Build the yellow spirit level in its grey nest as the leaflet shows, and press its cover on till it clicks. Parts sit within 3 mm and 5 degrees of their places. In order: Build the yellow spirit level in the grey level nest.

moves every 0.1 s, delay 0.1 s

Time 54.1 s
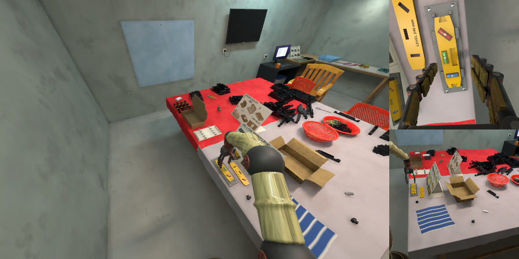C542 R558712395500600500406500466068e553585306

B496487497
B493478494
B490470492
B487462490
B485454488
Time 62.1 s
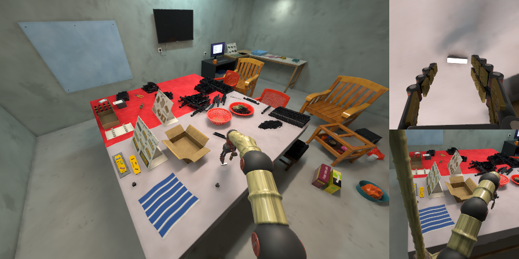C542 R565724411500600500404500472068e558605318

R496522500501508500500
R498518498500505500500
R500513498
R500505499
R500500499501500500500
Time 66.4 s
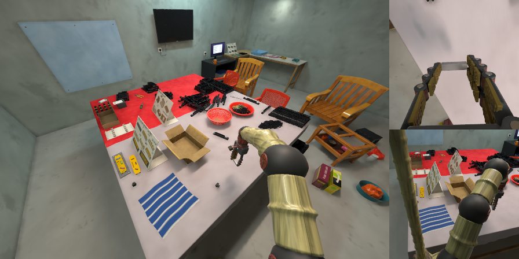C542 R576700392500600500469500595051e562578301

B480512506
B473516508
B467520510
B461523511
B456526513
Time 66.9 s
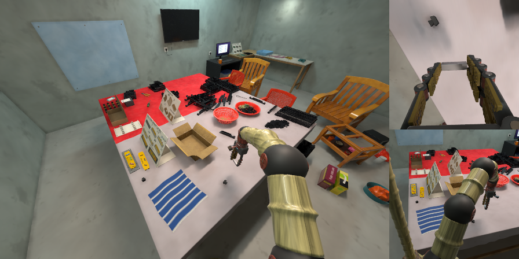C542 R576700392500600500469500595051e564578302

B452529514
B449531515
B446532516
B444533516
B444533516
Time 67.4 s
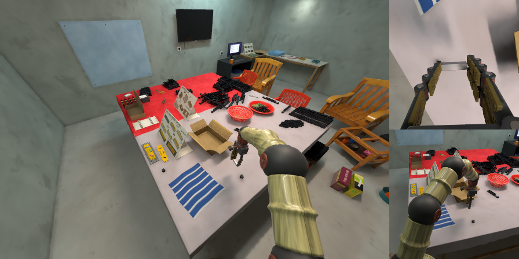C542 R576700392500600500469500595051e565578302

B444533516
B445532516
B448531516
B451529515
B455527513
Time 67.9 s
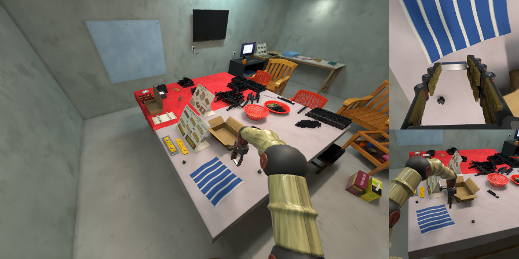C542 R577700392500600500469500595051e566578303

B460524512
B466521510
B472517508
B478513506
B485509505
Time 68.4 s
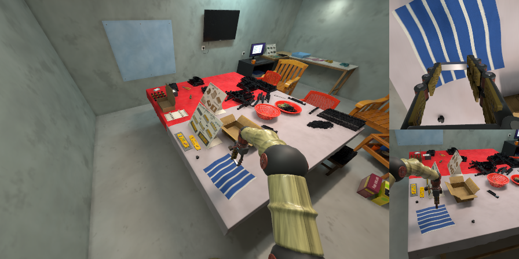C542 R577700393500600500469500595051e565578302

B492505503
B499504501
B504509502
B508518504
B511527506
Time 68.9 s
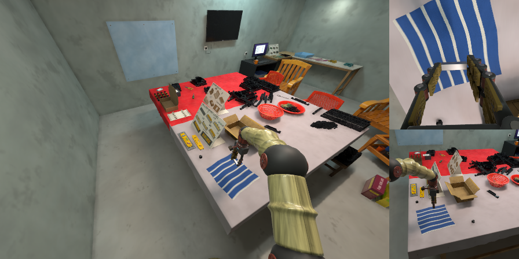C542 R576700393499600501469499595051e562579302

B514536509
B517544511
B519551513
B522557514
B523561516
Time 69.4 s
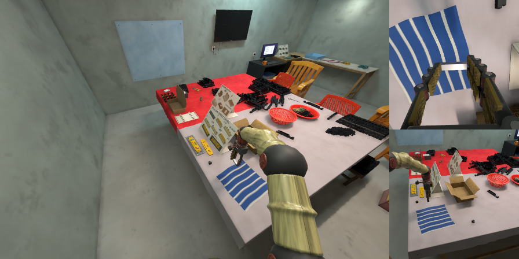C542 R576700393500600500469500595051e564579300

B524565517
B525567517
R500497498500500500500 B526568517
B525567517
B524565516
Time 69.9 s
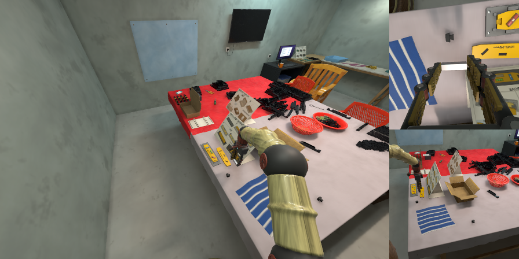C542 R576700392500600500469500595051e565578298

B523561515
B521556514
B519550513
B516543511
B513535509
